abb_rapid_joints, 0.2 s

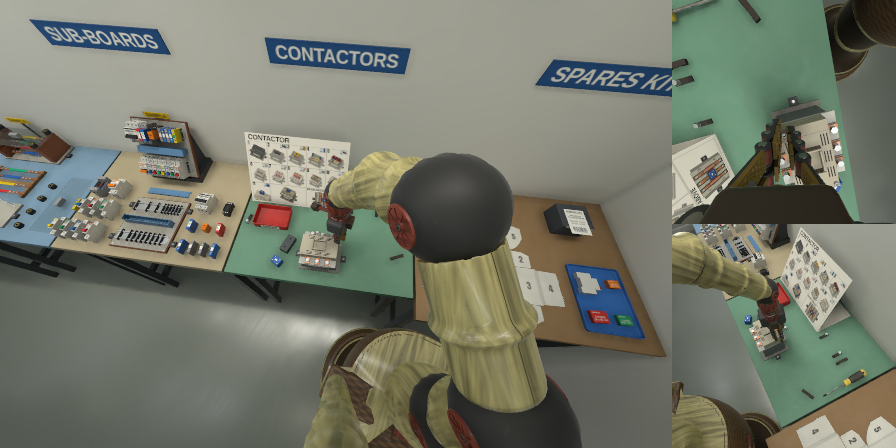R joints -47 11 37 97 1 34 133, 374 375 131, 0 0 -100, -100 -7 0, 7. Torso joints 261. Camera 33 224 933, 43 20 -88, 43 -90 0
MoveAbsJ [-47.3,11.0,37.4,97.4,0.5,33.9,132.8], vmax, fine, tool0;
g_MoveTo 7.5;
Set_torso [260.8];

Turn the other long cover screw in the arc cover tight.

MoveAbsJ [-47.4,10.9,37.5,97.6,0.5,33.8,148.9], vmax, fine, tool0;
g_MoveTo 0.0;
